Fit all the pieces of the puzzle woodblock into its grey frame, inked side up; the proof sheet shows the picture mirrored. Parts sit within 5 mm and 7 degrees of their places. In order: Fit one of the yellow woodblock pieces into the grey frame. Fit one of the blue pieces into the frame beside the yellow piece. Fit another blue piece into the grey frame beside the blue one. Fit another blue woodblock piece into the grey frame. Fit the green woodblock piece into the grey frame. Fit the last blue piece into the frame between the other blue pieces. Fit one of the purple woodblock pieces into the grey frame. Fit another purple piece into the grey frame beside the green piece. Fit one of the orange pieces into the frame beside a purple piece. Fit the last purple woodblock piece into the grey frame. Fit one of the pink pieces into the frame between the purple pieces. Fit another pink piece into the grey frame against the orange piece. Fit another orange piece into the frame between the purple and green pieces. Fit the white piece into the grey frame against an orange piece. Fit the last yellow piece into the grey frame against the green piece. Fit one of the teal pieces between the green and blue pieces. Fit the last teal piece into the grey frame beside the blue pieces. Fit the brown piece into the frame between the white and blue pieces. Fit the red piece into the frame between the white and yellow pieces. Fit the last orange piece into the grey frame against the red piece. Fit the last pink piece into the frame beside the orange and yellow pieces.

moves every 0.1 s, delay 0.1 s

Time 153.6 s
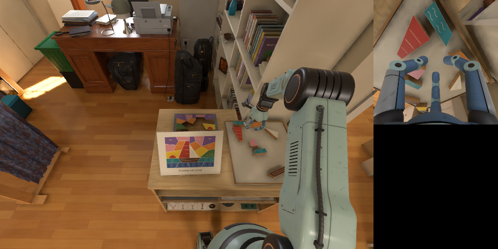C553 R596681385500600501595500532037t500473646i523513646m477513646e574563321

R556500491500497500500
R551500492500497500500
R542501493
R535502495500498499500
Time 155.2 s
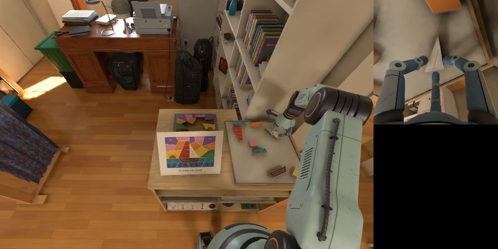C553 R629689380500600500592500539037t500473646i523513646m477513646e593576318

hold
R500501500
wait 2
Rt500504500i496498500m504498500
hold
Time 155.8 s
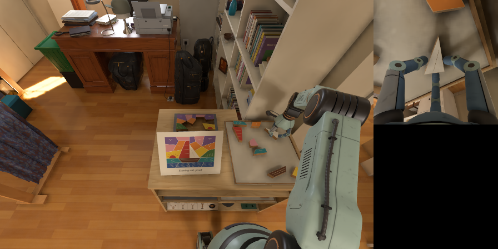C553 R629691380500600500592500539037t500473646i523513646m477513646e593578319

Rt500504500
Rt500501500i499499500m501499500
Rt500503499i495497498m505497498
Rt500506497i492495496m509495496
R500495500
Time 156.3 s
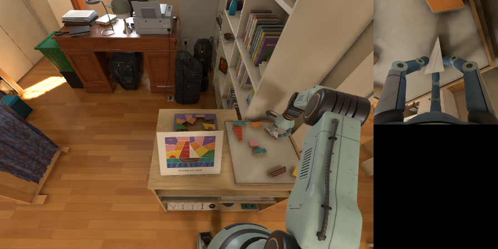C553 R629690380500600500592500539032t500476647i521512647m480512647e593577319

R500485500t500507498i492495497
R493478501500502500500
R481475502500506500500
R466480503500509500500m508495497
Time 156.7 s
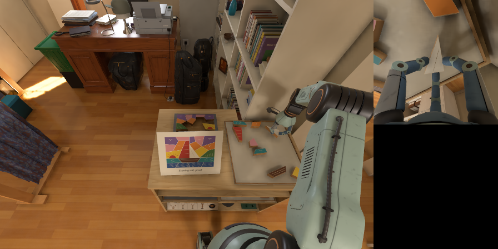C553 R626684380500600501593499536030t500477647i520512646m480512646e592573318

R452489504500513501500
R444497505500516501500
R440500505499517500500
R440500505499516500500
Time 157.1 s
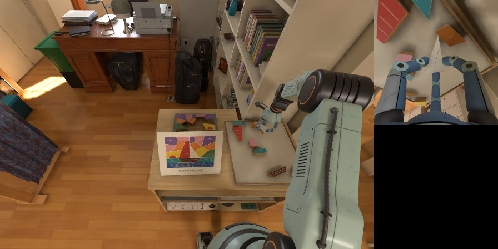C553 R605679382500600501599500516030t500477647i520512646m480511646e582563319

R441500506500516501500
R440499506500517501500
R440500505500517501500
R441500505500516500500
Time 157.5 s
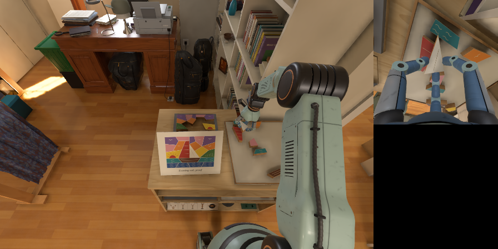C553 R579679385500600501600500491030t500477647i520512646m480511646e568560321

R440500505500516500500
R440500505500517501500
R441500505500517501500
R441500506500517501500
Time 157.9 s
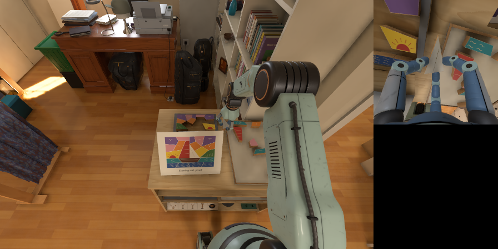C553 R552680387500600501594501466030t500477647i520512646m480511646e554559322

R440500506500516501500
R443500505500515500500
R448500504500515500500
R456500504500513501500
